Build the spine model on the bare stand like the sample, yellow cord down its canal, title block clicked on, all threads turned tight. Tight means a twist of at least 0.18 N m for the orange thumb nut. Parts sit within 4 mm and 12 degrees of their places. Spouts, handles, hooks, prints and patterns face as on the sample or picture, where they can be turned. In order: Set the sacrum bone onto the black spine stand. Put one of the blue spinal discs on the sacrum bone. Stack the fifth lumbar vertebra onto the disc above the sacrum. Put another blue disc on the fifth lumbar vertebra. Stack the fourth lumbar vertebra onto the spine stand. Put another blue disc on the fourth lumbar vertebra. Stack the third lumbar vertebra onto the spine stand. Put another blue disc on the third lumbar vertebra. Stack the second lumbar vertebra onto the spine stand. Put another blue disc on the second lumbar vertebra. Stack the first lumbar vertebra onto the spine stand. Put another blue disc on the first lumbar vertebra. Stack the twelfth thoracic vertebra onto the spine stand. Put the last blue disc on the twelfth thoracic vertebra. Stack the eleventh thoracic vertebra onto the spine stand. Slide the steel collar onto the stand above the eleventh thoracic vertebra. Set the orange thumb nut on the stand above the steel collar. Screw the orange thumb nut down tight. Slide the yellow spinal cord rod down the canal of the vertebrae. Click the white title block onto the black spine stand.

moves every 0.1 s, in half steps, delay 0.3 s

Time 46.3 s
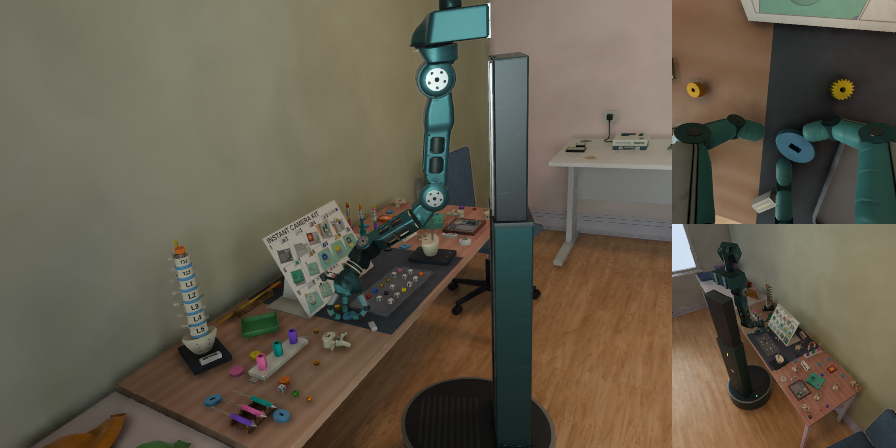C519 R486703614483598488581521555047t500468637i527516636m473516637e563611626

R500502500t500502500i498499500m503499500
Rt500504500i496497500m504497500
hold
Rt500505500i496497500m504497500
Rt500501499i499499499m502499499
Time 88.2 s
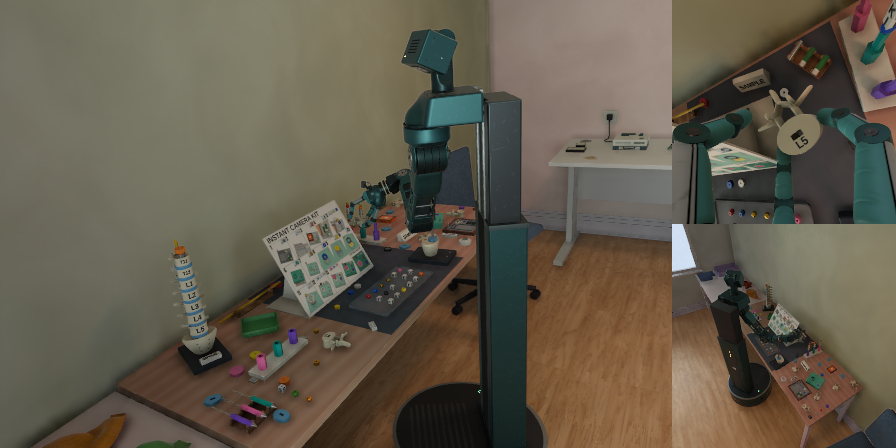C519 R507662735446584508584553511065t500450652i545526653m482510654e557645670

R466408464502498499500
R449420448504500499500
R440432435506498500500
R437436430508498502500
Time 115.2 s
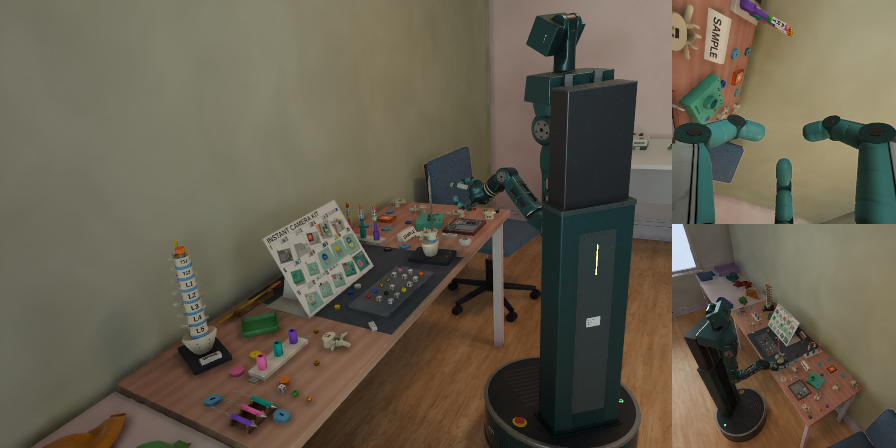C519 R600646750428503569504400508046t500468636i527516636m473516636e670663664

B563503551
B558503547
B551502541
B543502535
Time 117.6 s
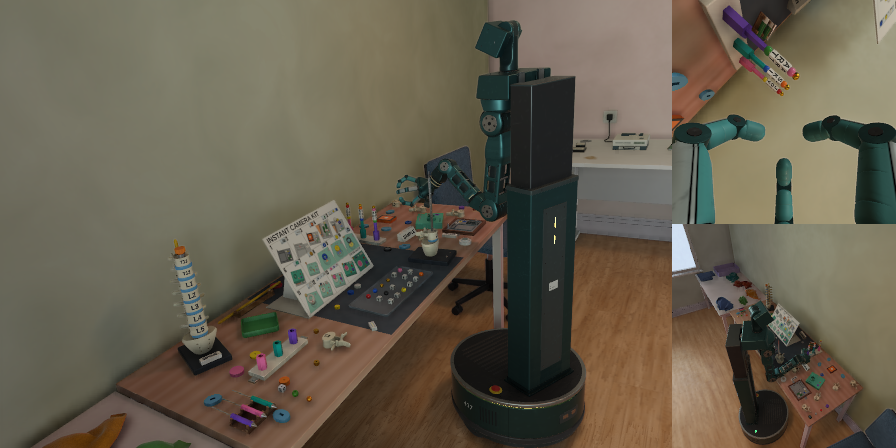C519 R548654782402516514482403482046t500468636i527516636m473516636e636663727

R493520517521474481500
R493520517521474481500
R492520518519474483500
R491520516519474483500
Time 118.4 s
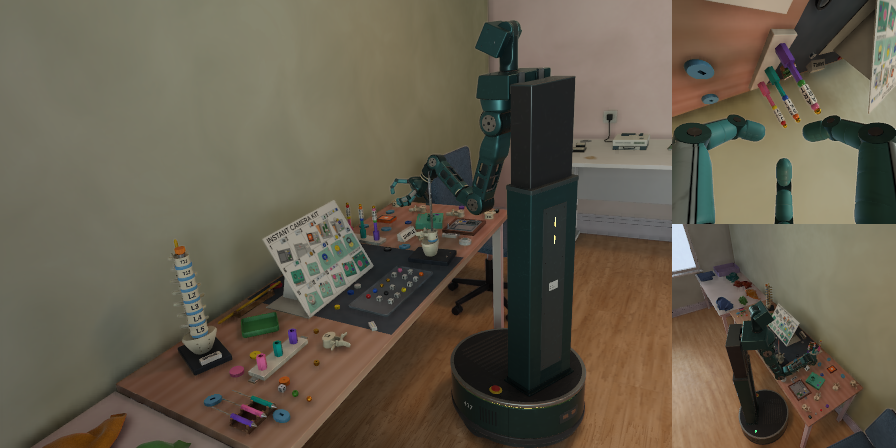C519 R545663788410540485473420447046t500468636i527516636m473516636e626660742

R492520515519474483500
R492520515522474483500
R492520515522474483500
R492520515521474481500
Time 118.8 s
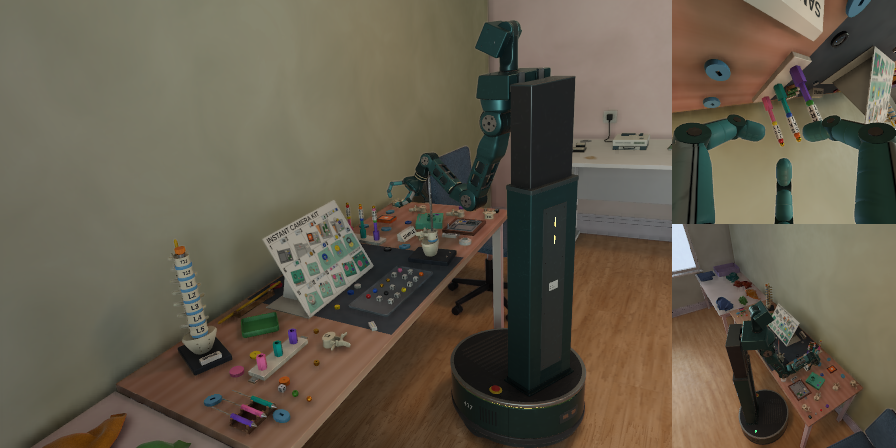C519 R544667790418553477474431433046t500468636i527516636m473516636e621657747

R492520515519474483500
R491518514519474483500
R491520514521474481500
R491520516522474483500
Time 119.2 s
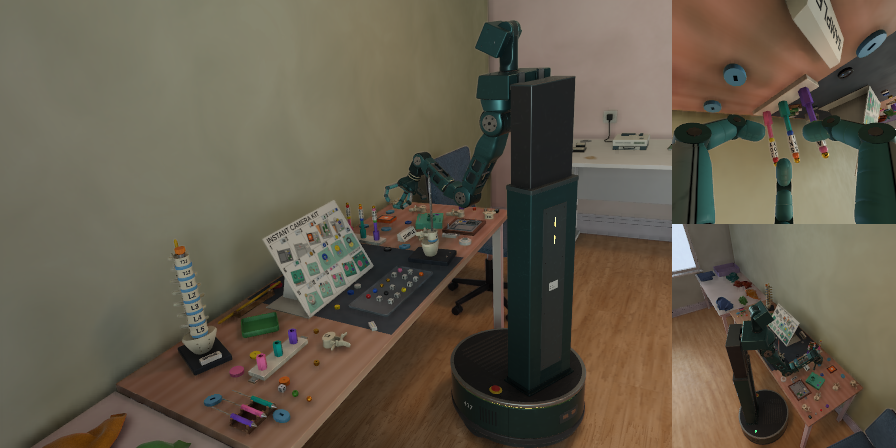C519 R543672794433568471482446418046t500468636i527516636m473516636e616654751

R491520514522474483500
R491520514519474483500
R491520514519474483500
R492520515522474483500
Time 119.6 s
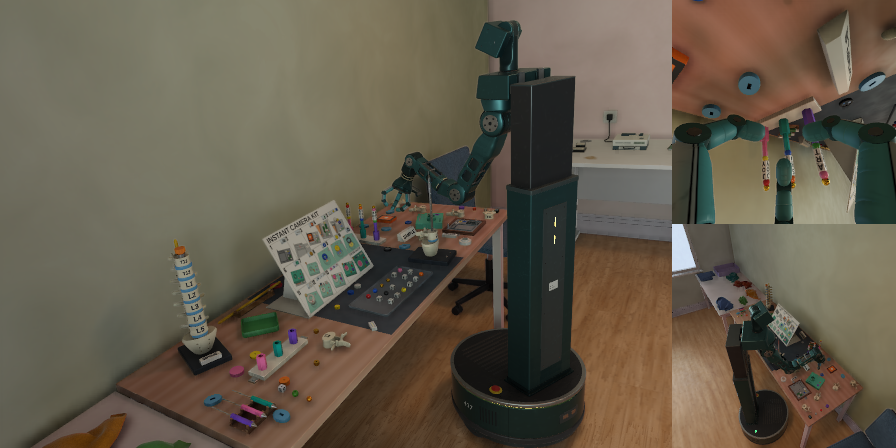C519 R541677797448580470493461408046t500468636i527516636m473516636e611651754

R492520512522474483500
R492520512521474481500
R491520514519474483500
R491520514521474484500
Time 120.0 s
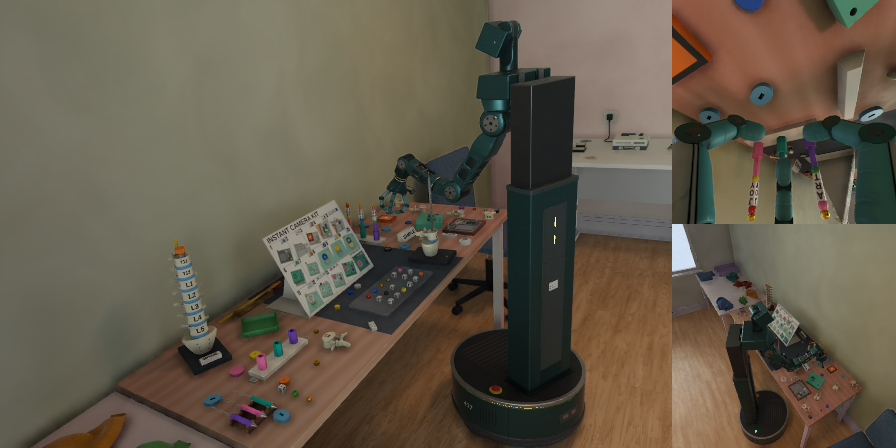C519 R540681800464590474507475404046t500468636i527516636m473516636e606649755

R491520514521474484500
R492522512521474481500
R492522512521474481500
R491520511521474484500
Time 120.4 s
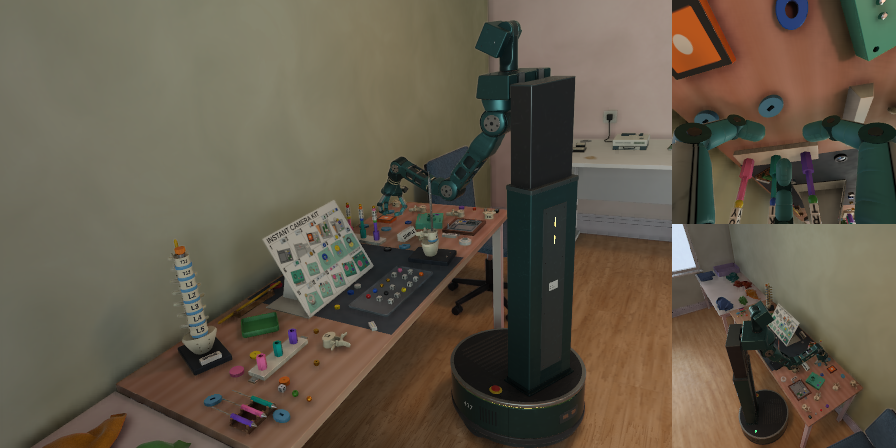C519 R539686803480596482523487404046t500468636i527516636m473516636e602647755

R491518511519476486500
R495512507513484491500
hold
hold
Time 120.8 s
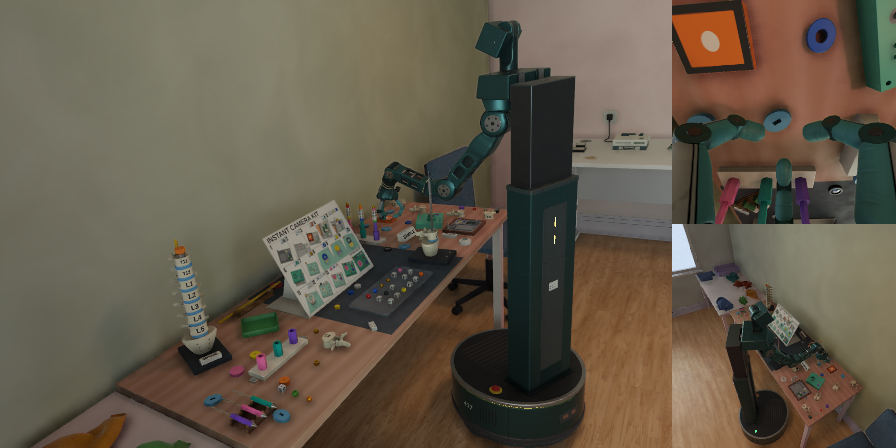C519 R537690806495600494540497408046t500468636i527516636m473516636e599645754

R500500500500500500500
hold
hold
R503512495500502500500
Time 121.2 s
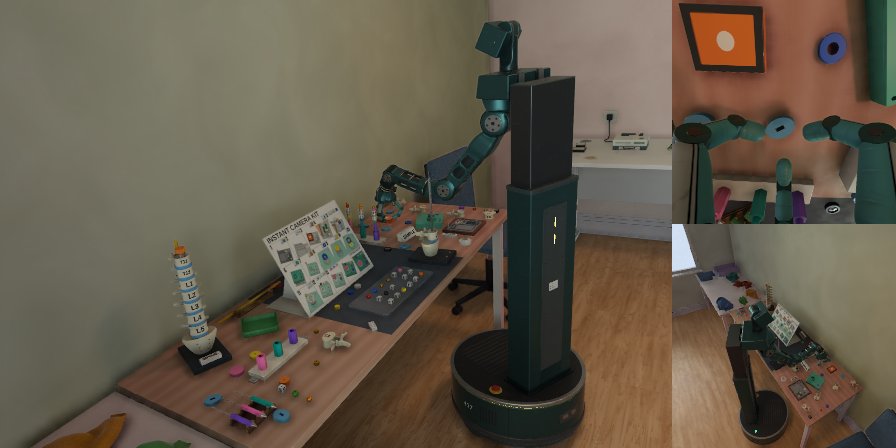C519 R537692807500600500547500412046t500468636i527516636m473516636e598645753

R506526492500504500500
R506536492
R503534495500502500500
R501534499
R501532499
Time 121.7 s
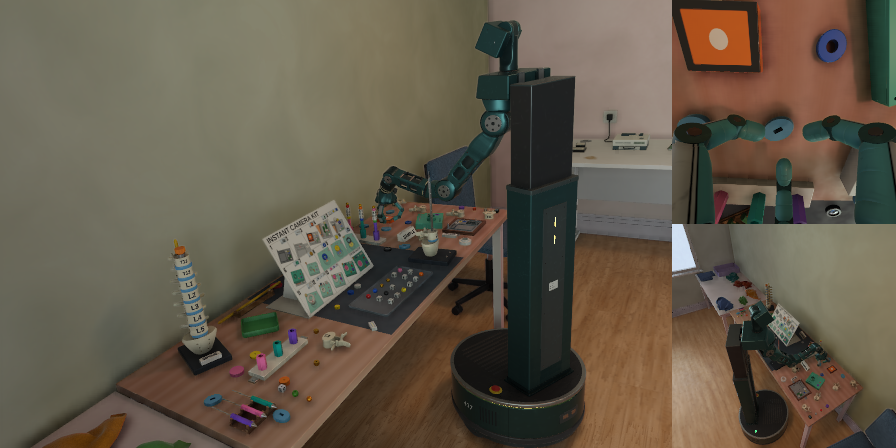C519 R537694806500600500546500411046t500468636i527516636m473516636e598646752

R500526500
R500518500
R500510500
hold
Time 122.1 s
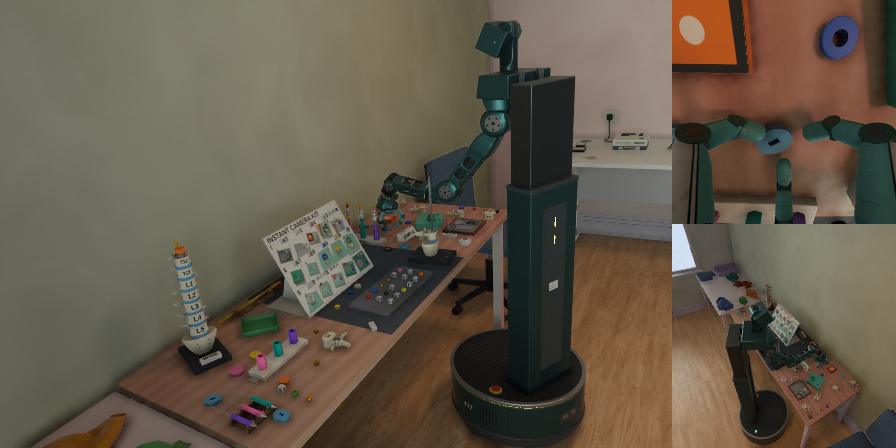C519 R538701805500600500545500411046t500468636i527516636m473516636e599647751

hold
hold
R500502500
hold
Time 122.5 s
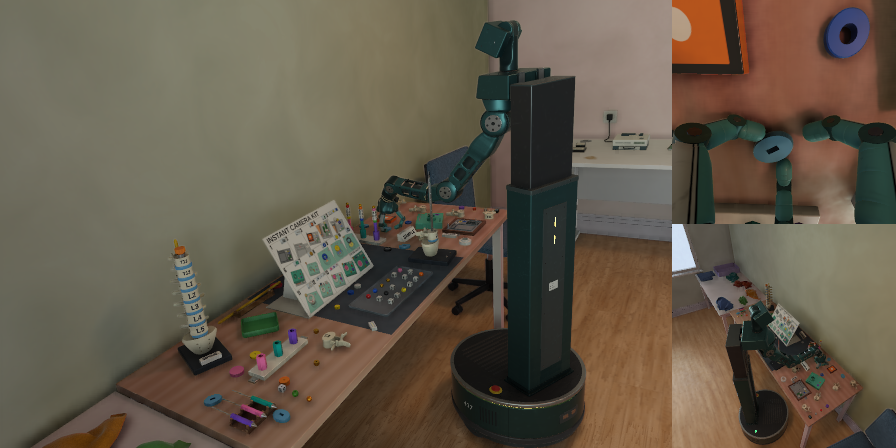C519 R538704805500600500545500411046t500468636i527516636m473516636e599647751

R500502500
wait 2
R500498500
R500496500
R500496500
hold
R500498500
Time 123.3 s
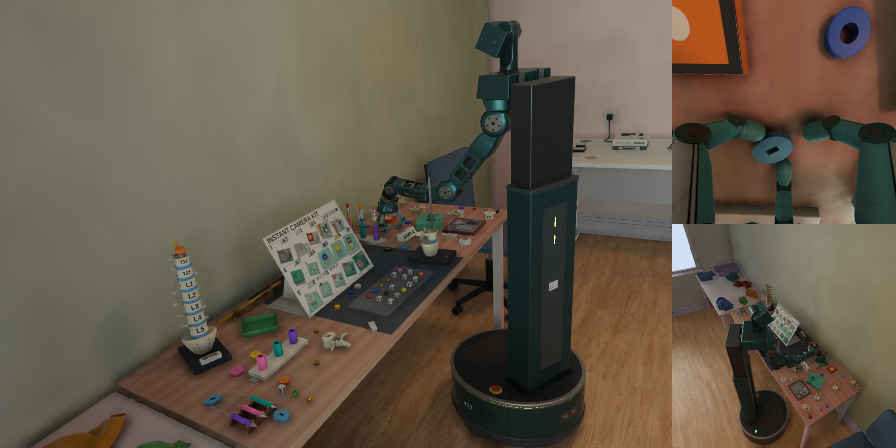C519 R538704805500600500545500411046t500468636i527516636m473516636e599647751

hold
Rt500502500i498499500m502499500
R500502500t500504500i496498500m504498500
hold
Rt500505500i496498500m504498500
Rt500501500i499500500m501499500
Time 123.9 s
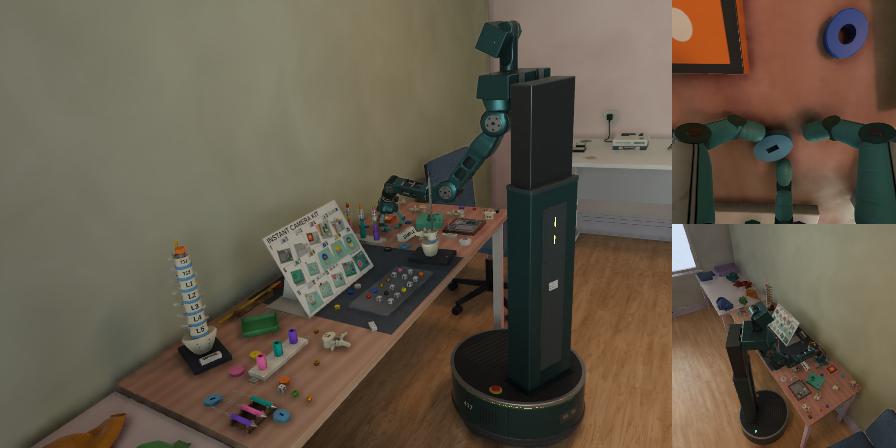C519 R538704805500600500545500411046t500469636i527516636m473516636e599647751

Rt500503498i497498498m504498497
Rt500505497i495497497m507496496
Ri494497496m508495495
Rt500507497i495497498m509495496
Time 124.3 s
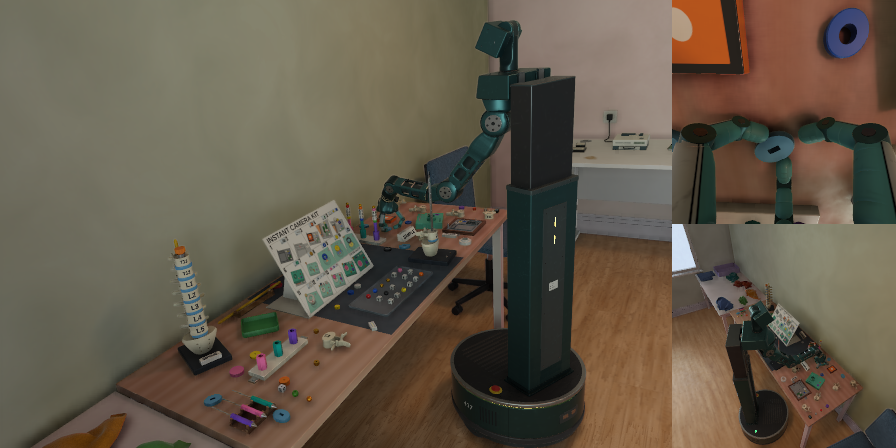C519 R538704805500600500545500411038t500472637i523513636m476514637e599647751

hold
hold
Rm509495495
hold
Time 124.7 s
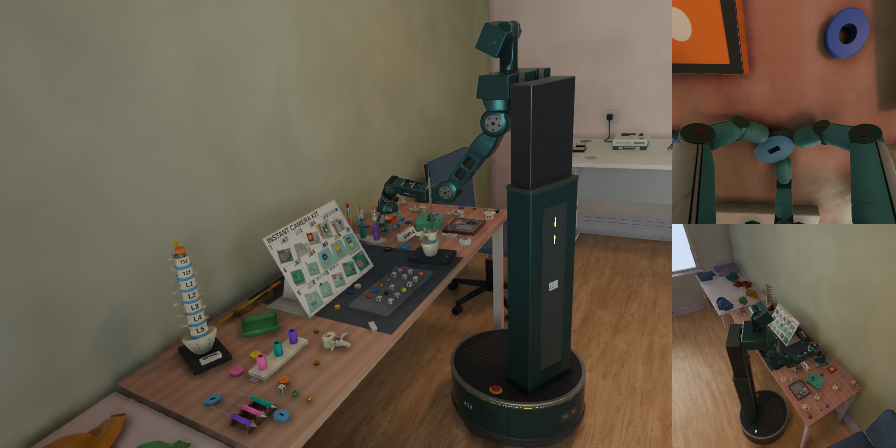C519 R538704805500600500545500411034t500472637i517510633m476514636e599647751

R500498500
R500486500
R500476500
R500478500
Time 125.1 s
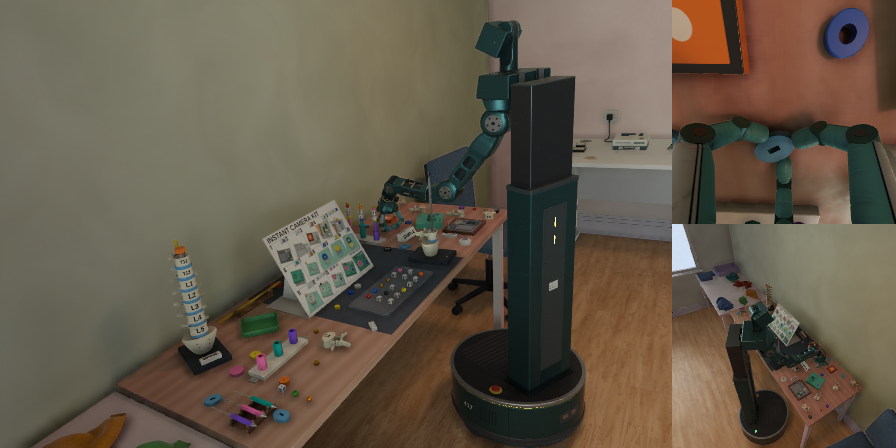C519 R538704805500600500545500411033t500472637i516509633m476514637e599647751

hold
hold
hold
Ri497498501
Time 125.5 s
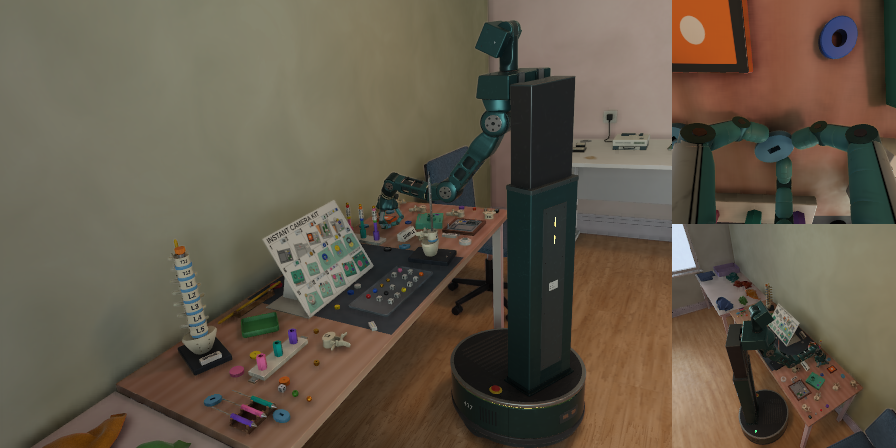C519 R538700805500600500545500411033t500472637i516509633m476514637e599647751

Ri502501502
Ri505503503
Ri505503503
Ri505503503
Ri505503503
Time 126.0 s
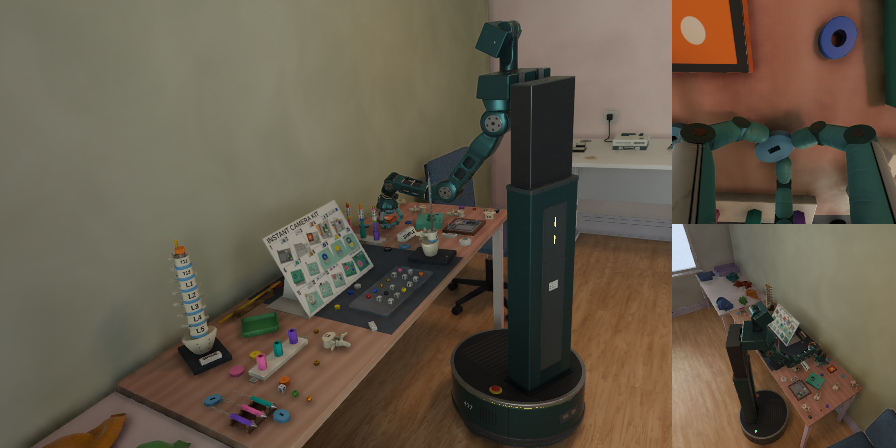C519 R538700805500600500545500411033t500472637i516509634m476514637e599647751

Ri505503502
Ri505503502
hold
hold
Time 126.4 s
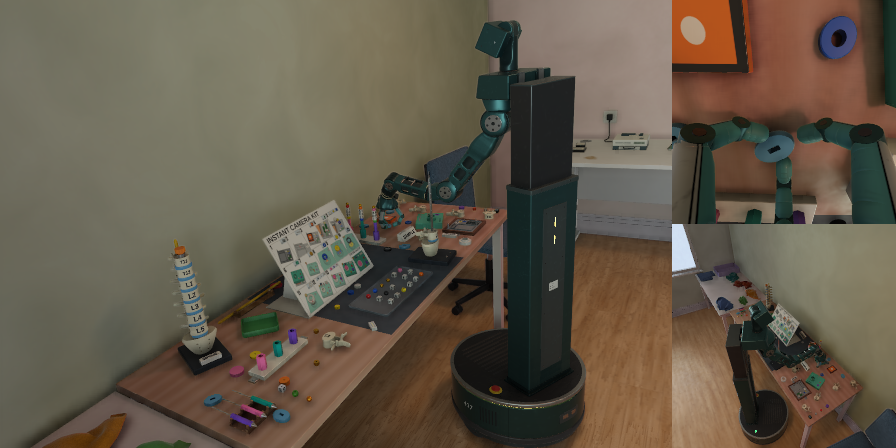C519 R538700805500600500545500411038t500472637i522513638m476514637e599647751

R500480500
R499456499
R492430494500500503500
R485414486500496503500
